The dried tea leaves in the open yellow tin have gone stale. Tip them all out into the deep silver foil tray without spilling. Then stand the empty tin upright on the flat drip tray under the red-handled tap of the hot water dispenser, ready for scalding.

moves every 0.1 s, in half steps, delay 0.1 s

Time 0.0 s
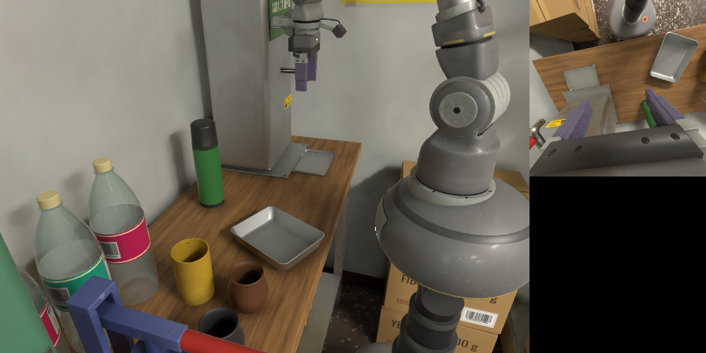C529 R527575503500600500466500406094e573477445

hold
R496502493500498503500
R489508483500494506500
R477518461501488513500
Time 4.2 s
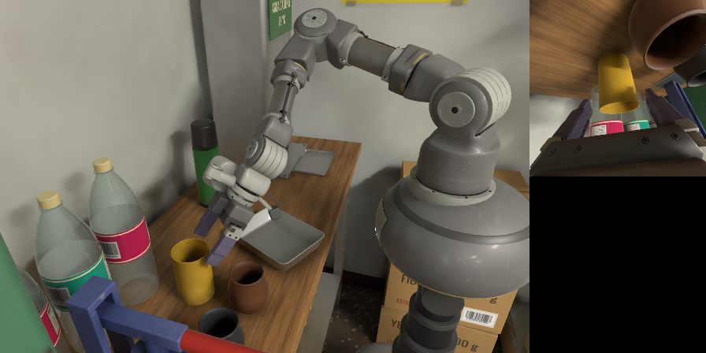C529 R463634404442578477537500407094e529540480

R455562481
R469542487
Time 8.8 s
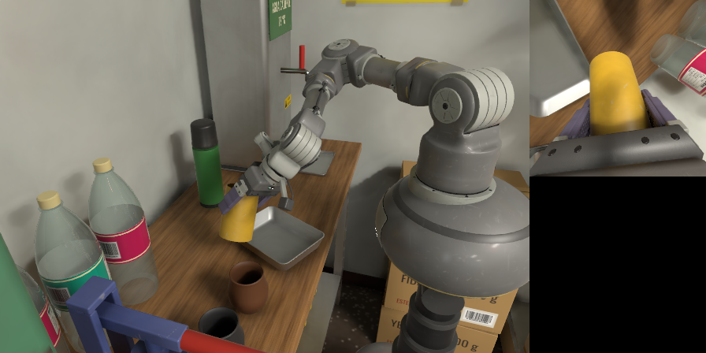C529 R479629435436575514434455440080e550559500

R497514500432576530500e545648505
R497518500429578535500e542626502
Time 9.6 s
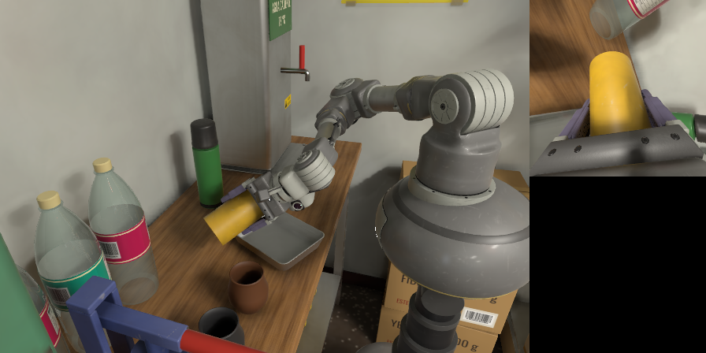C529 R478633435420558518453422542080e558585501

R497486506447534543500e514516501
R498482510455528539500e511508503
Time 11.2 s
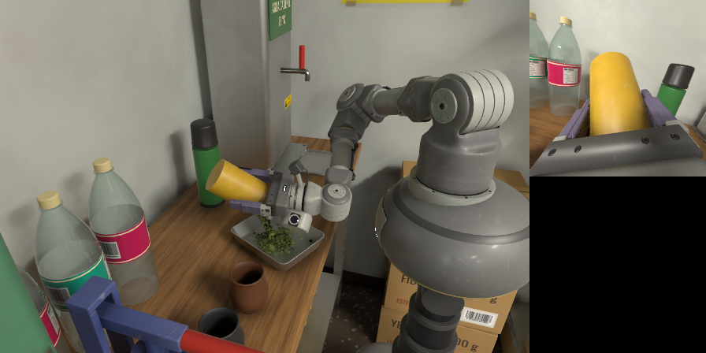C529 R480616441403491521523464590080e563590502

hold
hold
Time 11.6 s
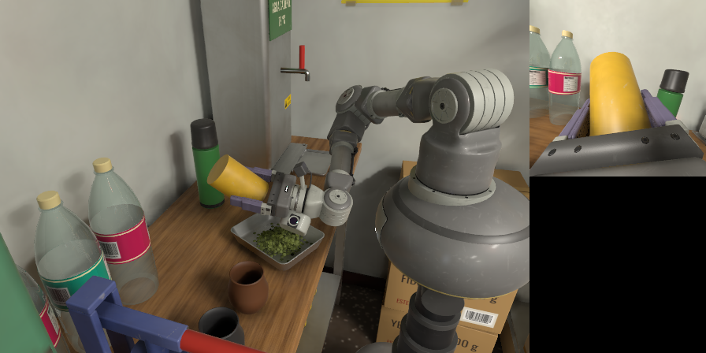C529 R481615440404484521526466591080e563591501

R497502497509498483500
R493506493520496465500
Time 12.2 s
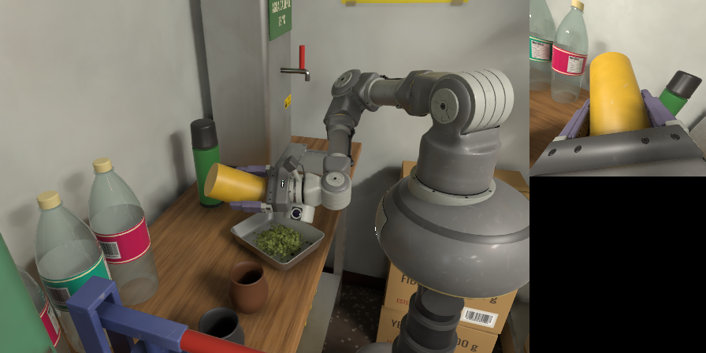C529 R479617439402509517509446583080e559580503

R496526481552478411500
R501528486550472413500
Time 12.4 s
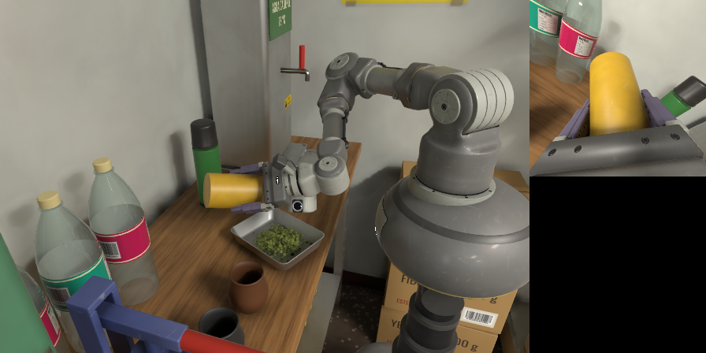C529 R478618437406530516492434575080e555569502

R506530489550466416500
R510530493544462421500
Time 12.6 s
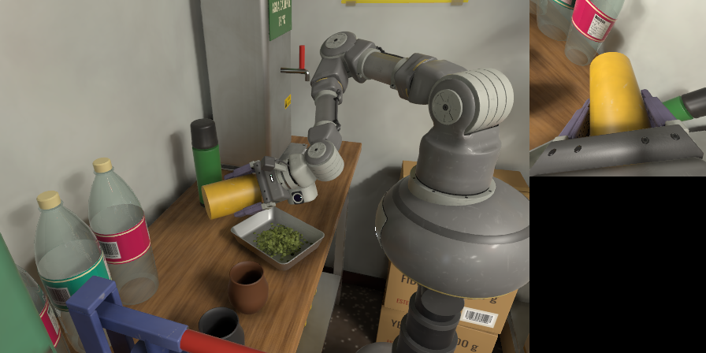C529 R478621436414549514470429563080e550555500

R511528498541462429500
R510520499530470445500
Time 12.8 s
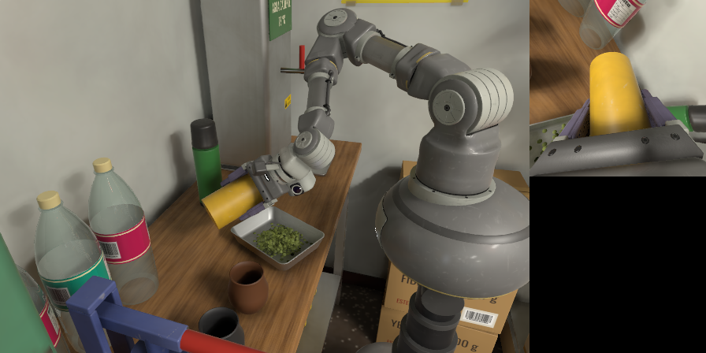C529 R478623435425564513449430550080e546541495

R508512500521478461500
R506506500511488476500
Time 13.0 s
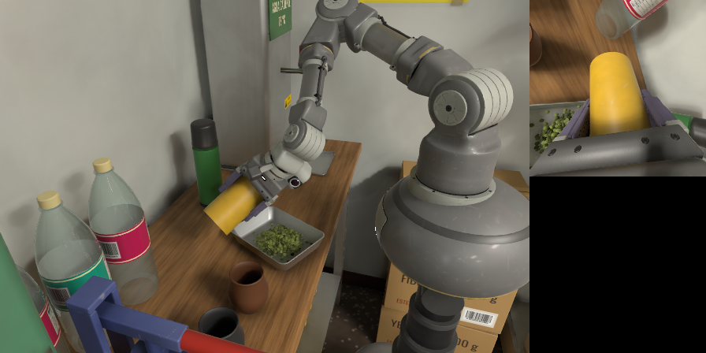C529 R479625435434574513435435538080e544530489

hold
hold
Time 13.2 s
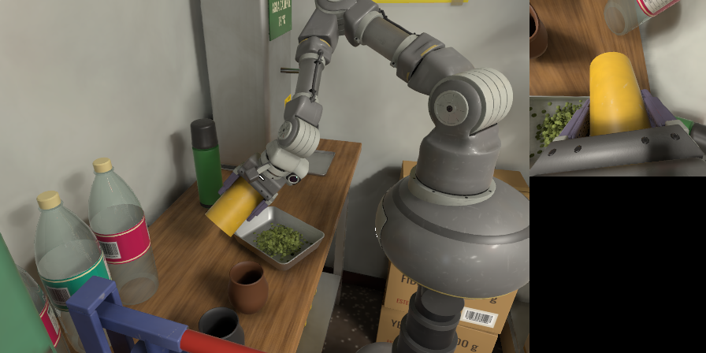C529 R480626435438578513429438534080e543526486

hold
hold
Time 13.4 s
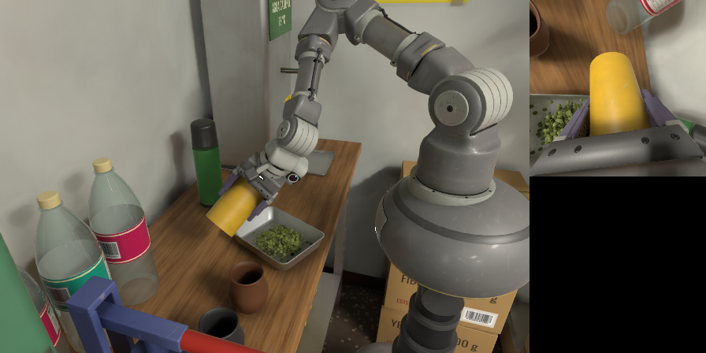C529 R480626435439578513428439534080e543524485

R505500512504496499500
R515502527512492495500
R529506558522482488500e528466501
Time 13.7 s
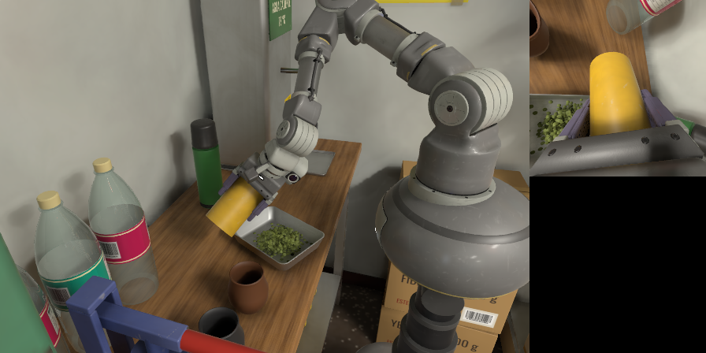C529 R480626436439578513428439533080e543524485

R545510587532474479500e541448497
R559514620542464472500
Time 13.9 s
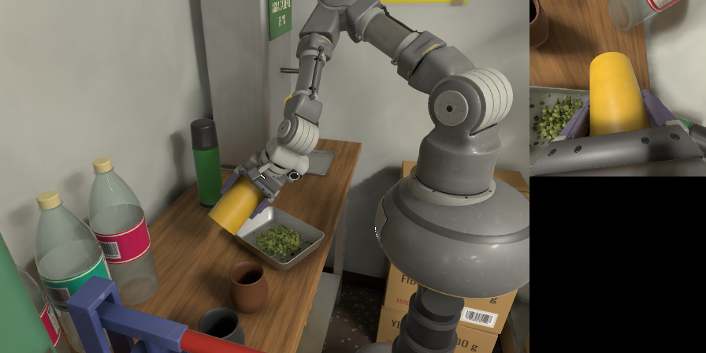C529 R481626439440579515426439528080e545522485

R571516641551460467500
R576516653552458465500
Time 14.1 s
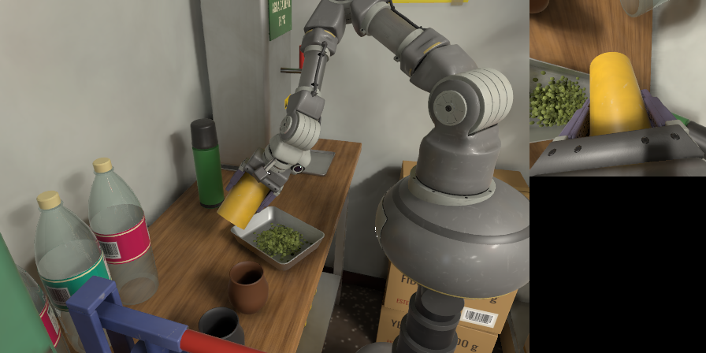C529 R486628450445582519418443511080e551515485

R577514657554458467500e540444482
R576514656549460468500e540460493
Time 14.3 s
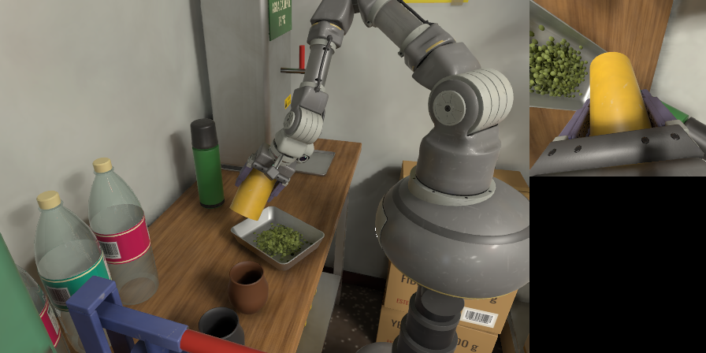C529 R491629459449583523414448497080e552512484

R576514656546464471500e538474503
R576514653541468473500e539484510
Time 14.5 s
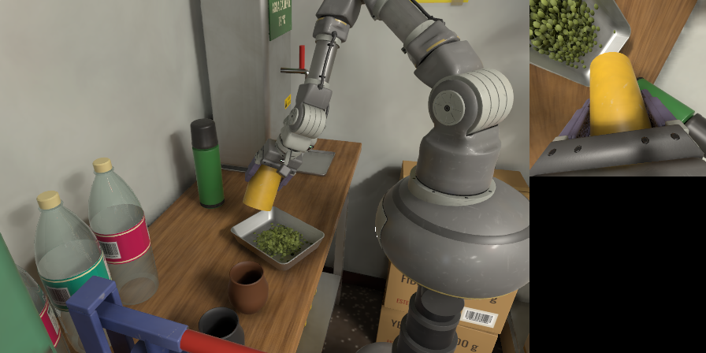C529 R496630471453584529412457480080e556508483

R573514650536472477500e542494519
R572514649530476480500e546502526
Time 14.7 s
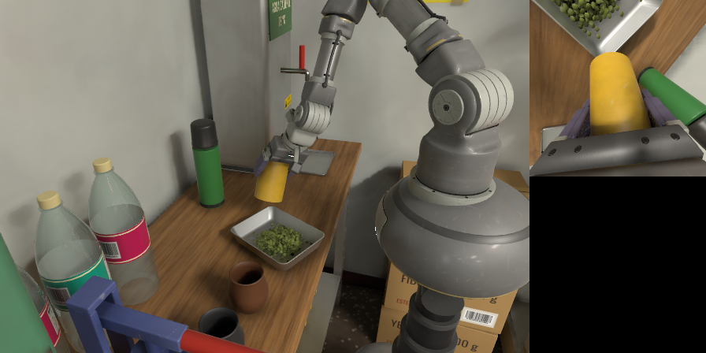C529 R502631483456583534411467467080e559507484

R571514647528480483500e551508532
R571516644522484485500
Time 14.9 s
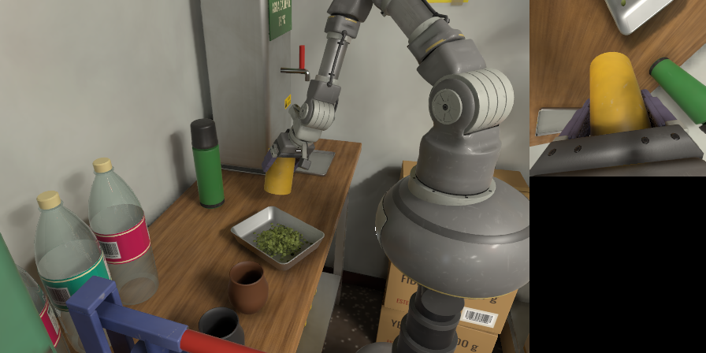C529 R507632495459582539412475458080e562506485

R568516641517486489500
R570516640514490492500
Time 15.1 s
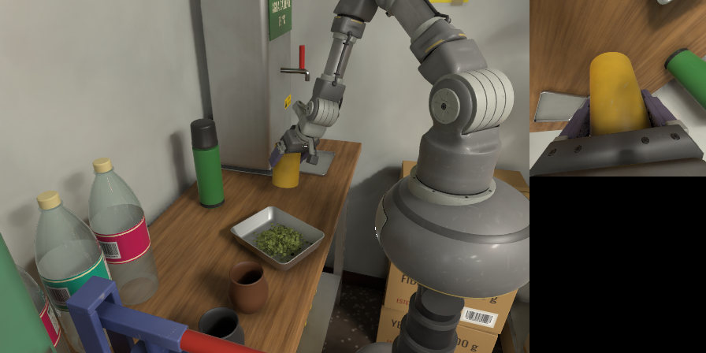C529 R513634506460582542414482453080e567507488

R568516638512492495500
R568516638509494495500
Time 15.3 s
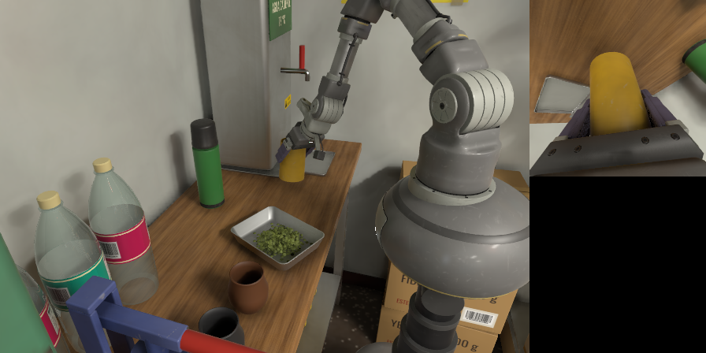C529 R518635517461581544415486449080e571509491

R567516637509494495500
R567516637509494495500
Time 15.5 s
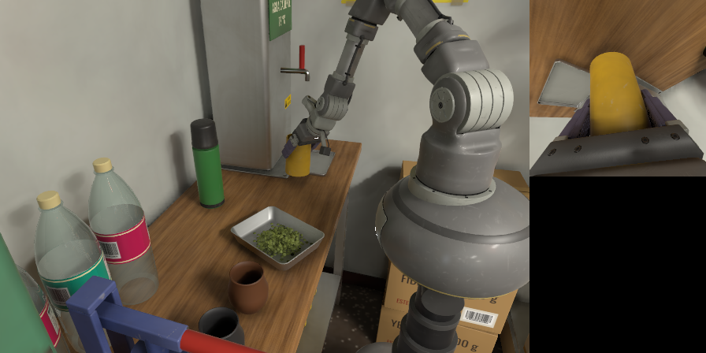C529 R523637528461580545416489447080e576511494

R567518634509494495500
R558522618507496496500
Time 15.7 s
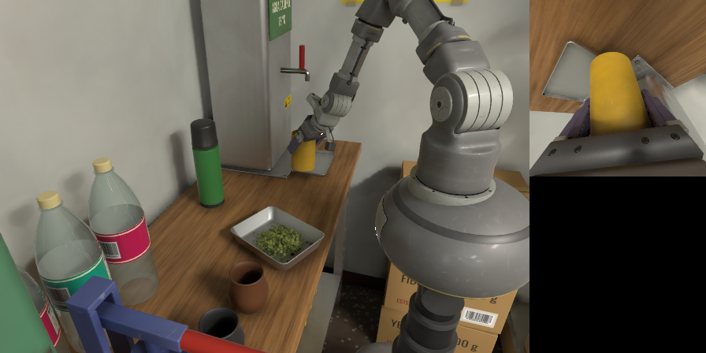C529 R528638539461580546417491445080e581514497

R547528595506496497500
R530532559
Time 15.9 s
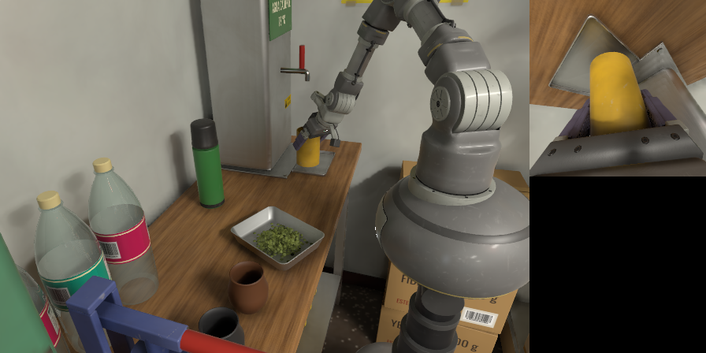C529 R533640550462580547418493444080e586517500

R514532530
R504522510
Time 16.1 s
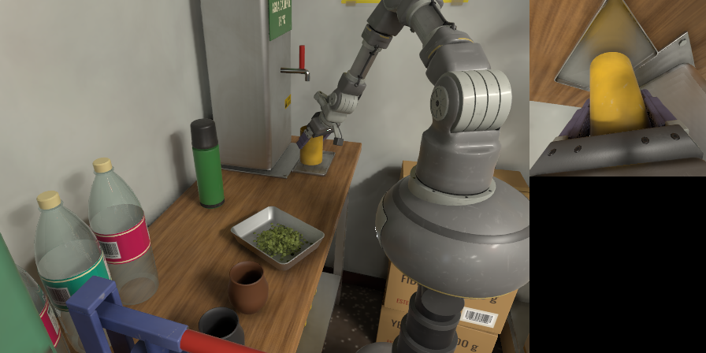C529 R536642556462579547418495443080e589521503

hold
hold
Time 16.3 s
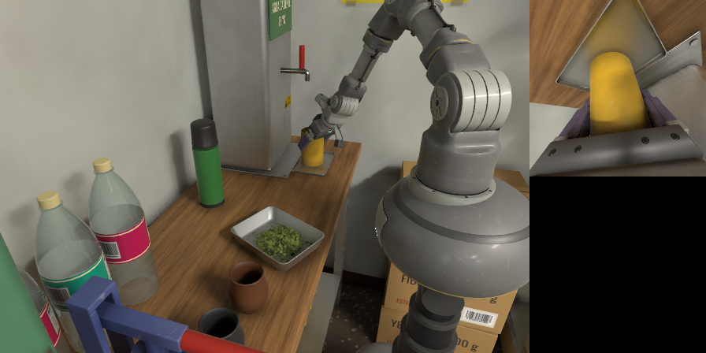C529 R536644557461579548418495443080e589523504

hold
R500500500500500500500
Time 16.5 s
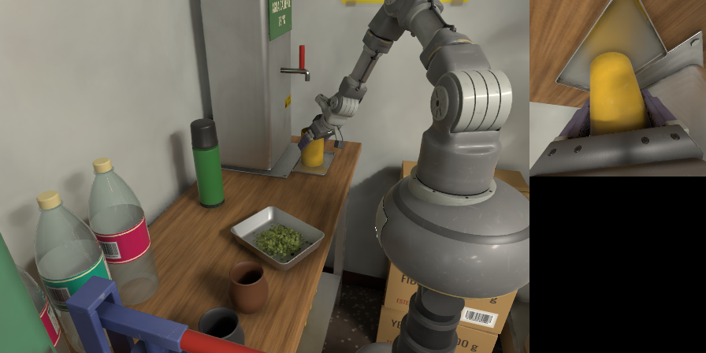C529 R536644557461578549418495443080e589523504

hold
hold
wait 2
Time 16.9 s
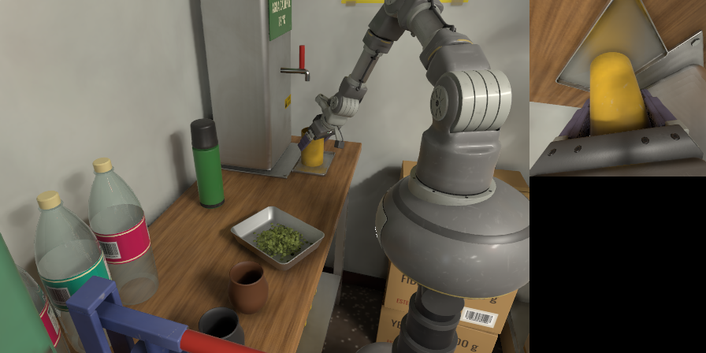C529 R537644557461578549418495443080e590523504

hold
hold
hold
R500500500500500500514
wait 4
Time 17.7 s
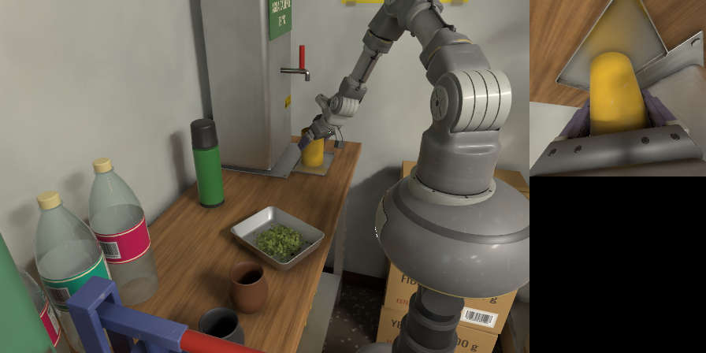C529 R537644557461578549418495443080e589523504

hold
hold
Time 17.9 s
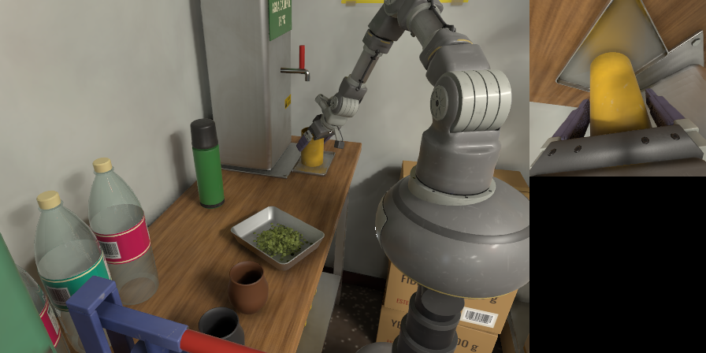C529 R537644557461578549418495443094e589523504

R506498492
R513498482497500500500
R528488460
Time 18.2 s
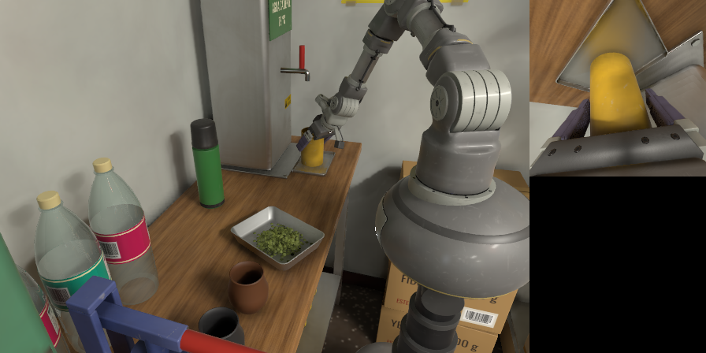C529 R537644557461578549418495443094e589523504

R546476438
R563460417
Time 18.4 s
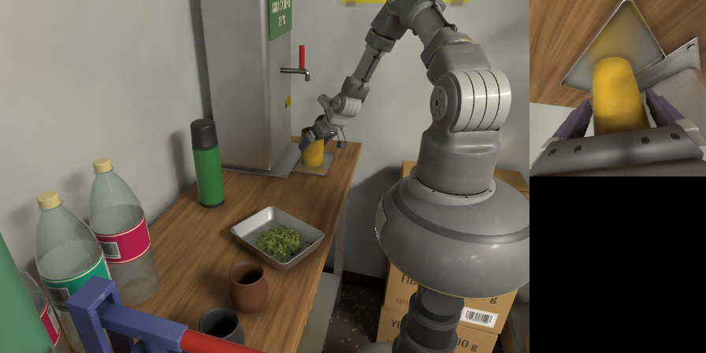C529 R539644554461579548418495443094e591522503

R571446409
R574438407
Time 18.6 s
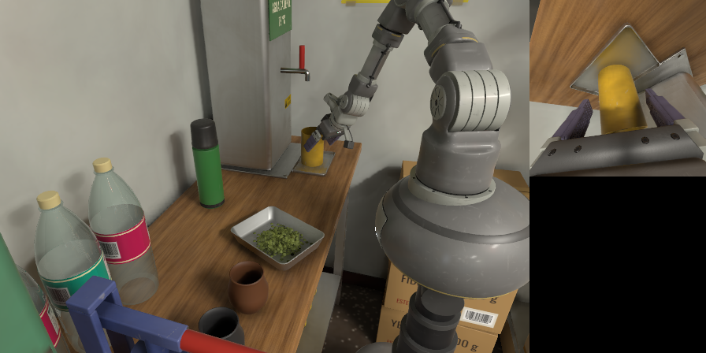C529 R544641548461579548418495443094e594518501

R571432409
R558440422
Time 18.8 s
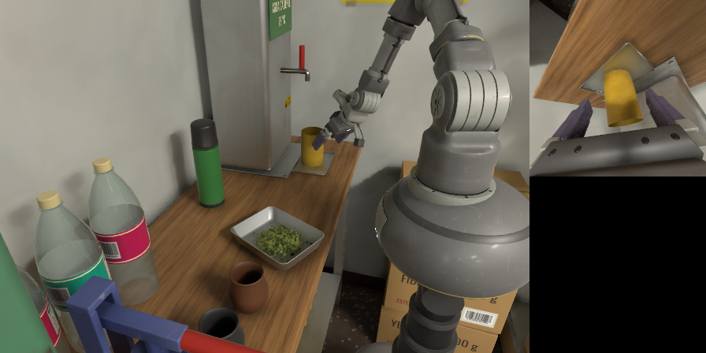C529 R550636541461579548418495443094e599512498

R545452439
R528470460
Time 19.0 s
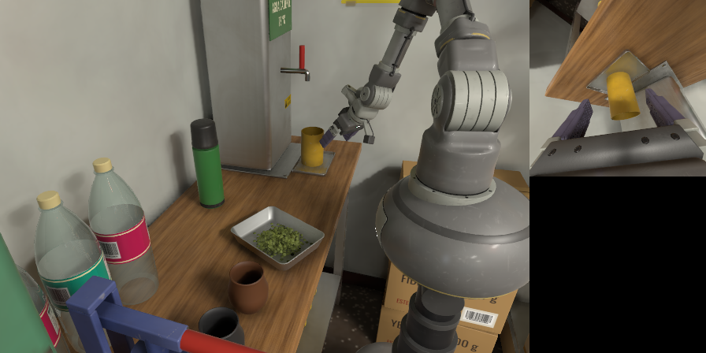C529 R555631534461579548418495443094e603506493

hold
hold
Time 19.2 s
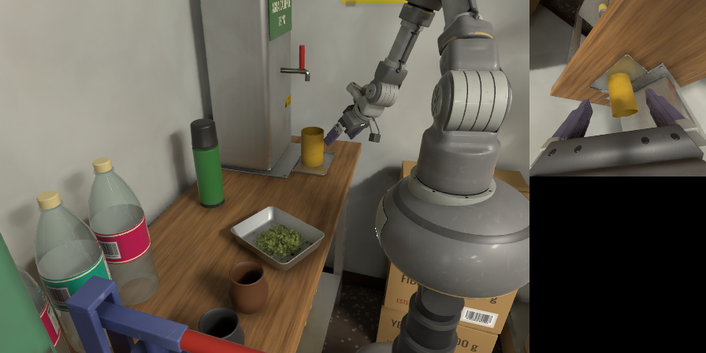C529 R557628531461579548418495443094e605503490

hold
hold
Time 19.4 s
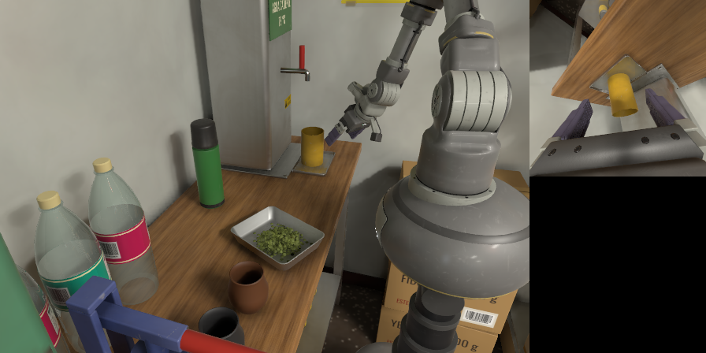C529 R557628531461579548418495443094e606502490

hold
hold
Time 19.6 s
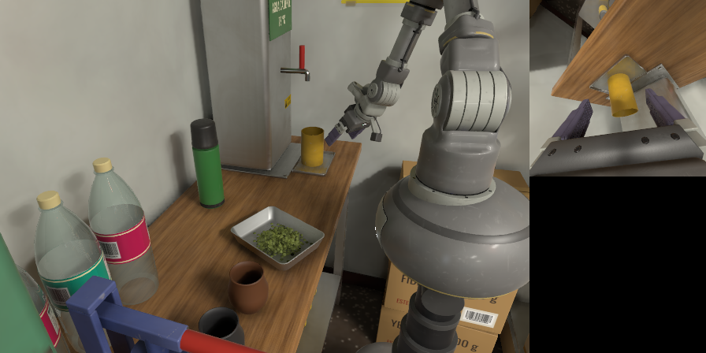C529 R557628531461579548418495443094e606502490

hold
hold
